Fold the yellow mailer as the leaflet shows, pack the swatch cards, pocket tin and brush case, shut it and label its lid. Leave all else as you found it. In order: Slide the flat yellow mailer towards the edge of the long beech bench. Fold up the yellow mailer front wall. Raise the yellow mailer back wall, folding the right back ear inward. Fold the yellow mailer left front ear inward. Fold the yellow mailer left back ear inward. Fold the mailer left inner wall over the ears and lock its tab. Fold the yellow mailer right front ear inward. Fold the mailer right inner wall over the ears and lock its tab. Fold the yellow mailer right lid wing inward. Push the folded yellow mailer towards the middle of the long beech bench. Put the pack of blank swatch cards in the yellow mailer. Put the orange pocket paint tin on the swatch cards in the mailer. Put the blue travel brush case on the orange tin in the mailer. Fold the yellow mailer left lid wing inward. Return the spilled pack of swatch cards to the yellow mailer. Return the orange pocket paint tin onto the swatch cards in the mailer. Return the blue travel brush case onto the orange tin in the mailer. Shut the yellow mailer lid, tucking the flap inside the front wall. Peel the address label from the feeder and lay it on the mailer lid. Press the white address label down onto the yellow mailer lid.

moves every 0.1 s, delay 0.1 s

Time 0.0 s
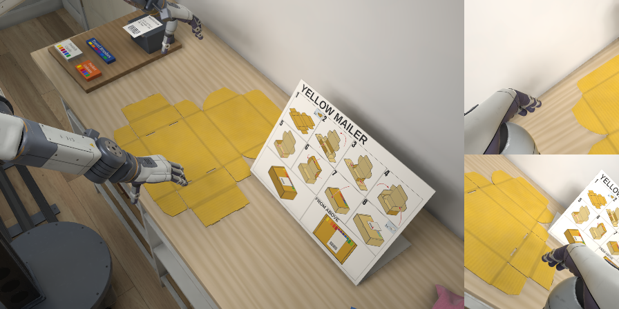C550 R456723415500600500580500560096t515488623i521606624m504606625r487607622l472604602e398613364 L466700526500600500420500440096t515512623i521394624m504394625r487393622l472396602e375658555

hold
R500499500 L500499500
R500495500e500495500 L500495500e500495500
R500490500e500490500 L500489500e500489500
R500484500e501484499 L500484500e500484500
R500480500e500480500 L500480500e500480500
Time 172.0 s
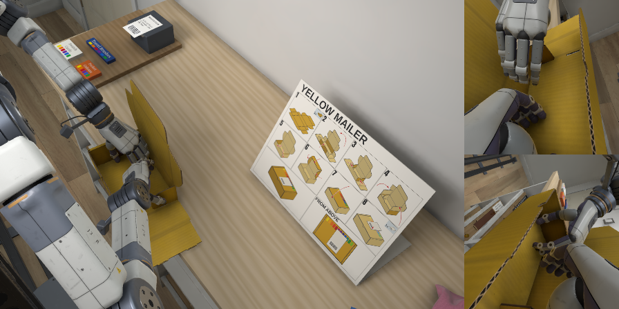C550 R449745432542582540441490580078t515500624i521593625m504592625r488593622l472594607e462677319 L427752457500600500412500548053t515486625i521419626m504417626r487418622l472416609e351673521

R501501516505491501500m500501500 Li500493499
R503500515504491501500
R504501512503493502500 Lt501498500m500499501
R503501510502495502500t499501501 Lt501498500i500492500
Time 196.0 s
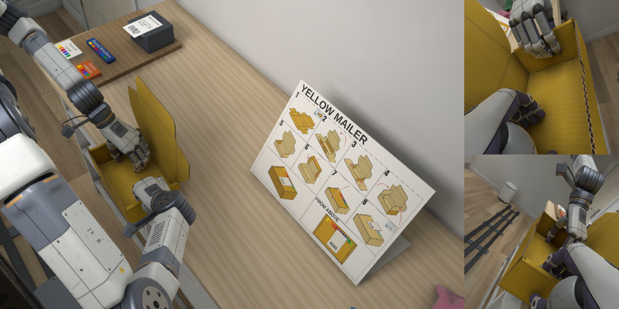C550 R446747418484596523446472579017t515533623i521564625m504565624r488565621l472564609e465672317 L428752457500600500412500548049t515483624i521418625m504421625r487418622l473416609e351673521

R500504502488500492500t501519493m501494498
R499506503484500490500t502520493i499482494m501493498l500498500e513502516
R500508503483501489500t502521492
R501509501488501493500t502523491
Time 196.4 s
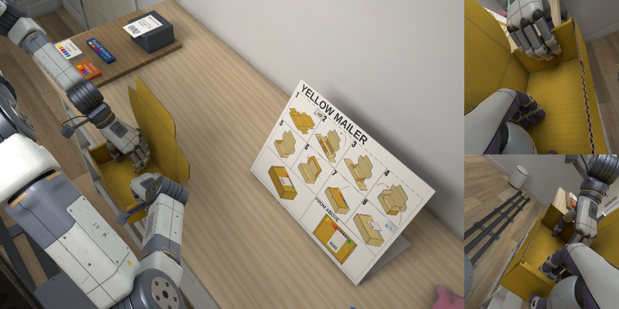C550 R446747419495600508444491582016t515532624i521563625m504563624r488564620l472562609e469671321 L428752457500600500412500547049t515483624i521418625m504421625r487418622l473416609e351673521

Rt502526490l500498500
Rt503528488i499485495r500499500
Rt503529488m500495499
Rt503530487i499484494r500498500
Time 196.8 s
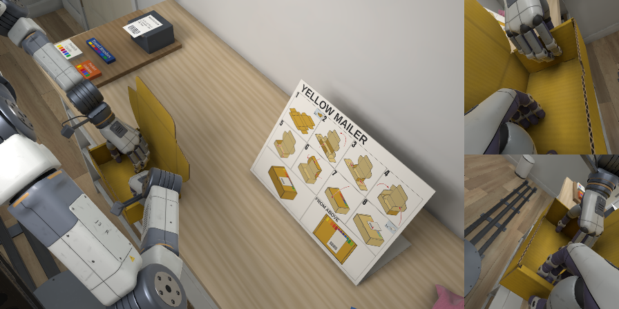C550 R446747419499600502444498583017t515531624i521562625m504563624r488563620l472560609e469673323 L428752457500600500412500547049t515483624i521418625m504421625r487418622l473416609e351674521

Rt503531486m500494498
hold
R503506498501500500500t504533485i499482494m500493498r500497500
R503502498505500504500
R503500497509500507500t504534484i498481493
R503499496512500508500t504535483i498480492m500492497r501495498
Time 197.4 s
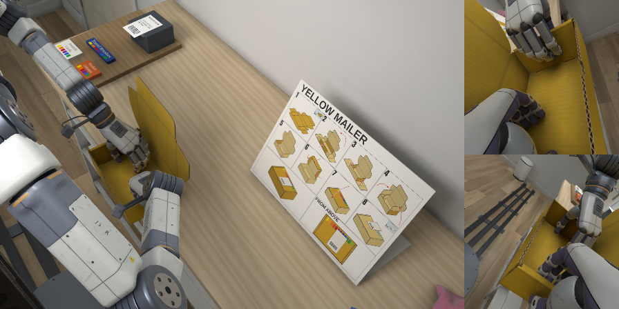C550 R446747419496600506444493583016t516531624i522562625m504563624r487563621l472560609e469672322 L428752457500600500412500547049t515483624i521418625m504421625r487418622l473416609e351674521

R504499497510500506500t504537482i498477491m500489496r501494498l501497499
R503499499506500503500
R503498500502501501500i500476490
hold
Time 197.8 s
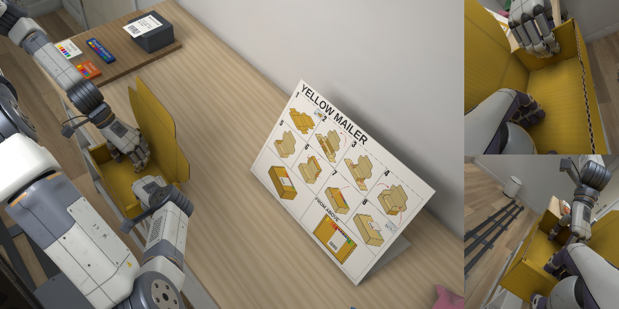C550 R446747418487597518445478580011t514535623i517560624m504561624r488561621l472561609e468670318 L428752457500600500412500547049t515483624i521418625m504421625r487418622l473416609e351674521

Rt506535482i503479492m501492497r500497499l501497499
hold
hold
hold
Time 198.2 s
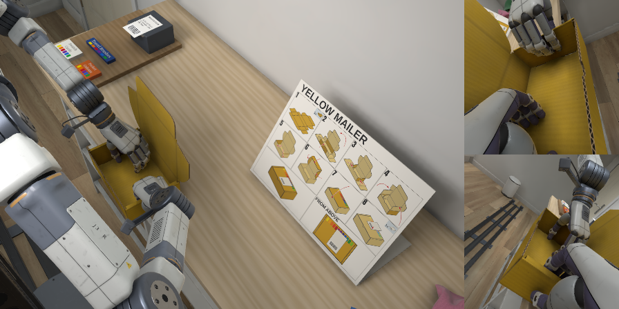C550 R447747418488597519445478581004t517537623i523555624m504557623r488558620l473559609e468669318 L428752457499600500412500547049t515483624i521418625m504421624r487418622l473416609e351673521

hold
hold
R498502502494499497500
R497505503488499493500t501535481i495483492m500494498r500498500l499497500
R497507503485500490500
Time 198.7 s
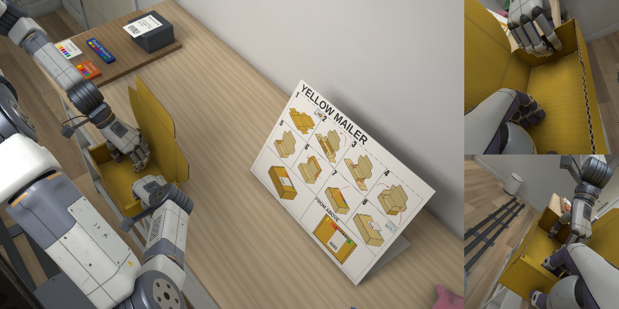C550 R447747418490599514444483581004t518537623i525555624m505556623r488557620l473558608e469669319 L428752457499600500412499548049t515484624i521418625m504422624r487418622l473416609e351673521

R498510503485501490500
R500510503490501493500i499481491r500498499l500498500
R501509502495500497500t505535481m500494497
hold
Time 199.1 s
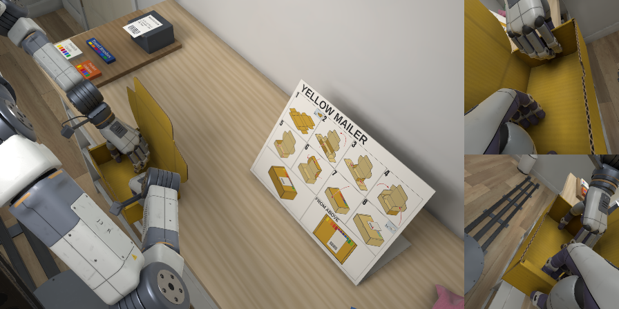C550 R447748418502600499444502583003t516537623i523555624m504556623r488557620l472556609e471672324 L428752457500600500412500547049t515483624i521418625m504421625r487418622l473416609e351673521

hold
Ri494483492l501499500
hold
R499508499
R499506499t500520492i494491496m500497499
R499502500500500500500t499500500i499500500m500501500r500501500l499500500
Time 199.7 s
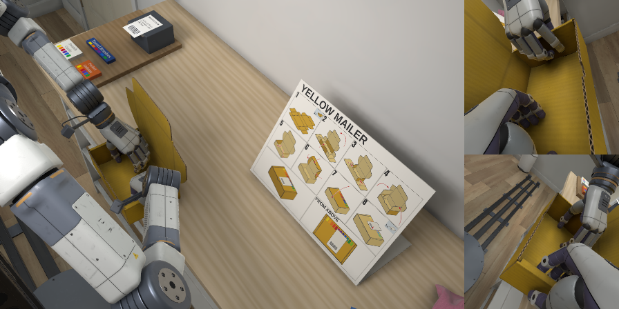C550 R447748419502600498444503583003t520536623i528554624m504555623r488556620l473555609e471672325 L428752457500600500412500548049t515483624i521418625m504422625r487418622l473416609e351673521

R500501501t500498500i500502500m500502500r500502500l499502500
Rt500496500i502504500m500504500r500505500l500502500
Rt499491500i501512500m500511501r500511501l499513500
Rt497481500i498522500m500518502r500513501l499520501
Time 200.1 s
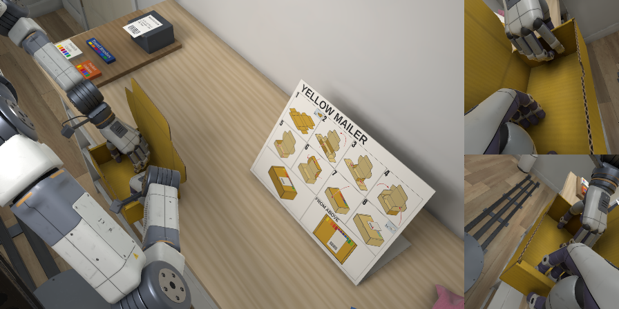C550 R447748419502600498444502583011t519532624i528557624m504558623r488559620l473557609e471672325 L428752457499600500412500548049t515483624i521418625m504422625r487418622l473416609e351674521

R500498500501500502500t496483501i496518501m500516502r500513501l499517501
R499494498504500504500t497490500r500511501l500512500
R499485498505500504500t498498500i496503500m500504500l501506499
R499473499504500503500i497501500m500502500
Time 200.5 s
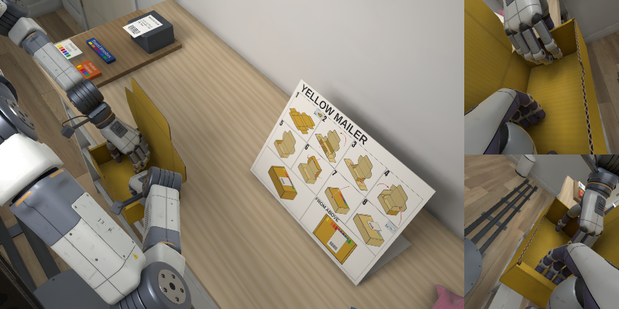C550 R446746418499600502444498583046t516515624i524577625m504576625r488575621l472577610e471671323 L428752457499600500412500548049t515483624i521418625m504422625r487418622l473416609e351673521

R504465499501504503500
R512463495498511506500r500501500
R519471491496517509500
R524482488496521512500
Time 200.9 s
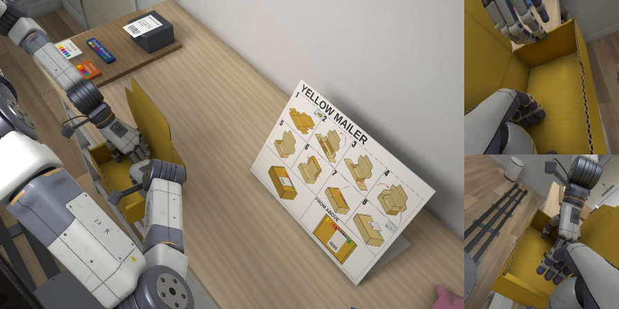C550 R449732417493600503453494588047t515516624i522578625m504577625r488577621l473580609e473664318 L428752457499600500412500548049t515483624i521418625m504421625r487418622l473416609e351673521

R526490487496524514500
R526494487496525514500
R526494487496525514500
R526494486496525514500
